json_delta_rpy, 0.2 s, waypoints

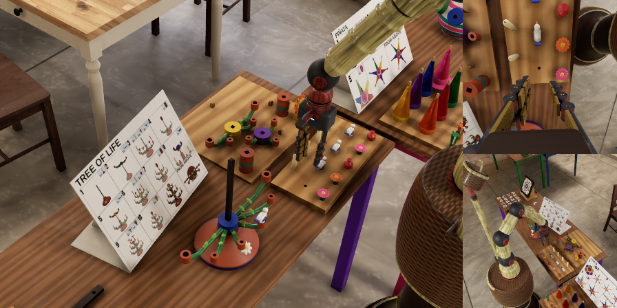R 444 201 155, -1 1 -100, -98 -17 0, 36. Base. Camera -284 1311 1387, 49 -53 -69, -71 -71 4

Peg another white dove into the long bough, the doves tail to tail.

{"arm": {"position": {"x": 11.3, "y": -51.6, "z": -10.3}, "rotation": {"roll": -0.6, "pitch": -0.3, "yaw": 0.0}}, "base": {"forward": 0.1, "left": 0.0, "turn_left": 0.0}}
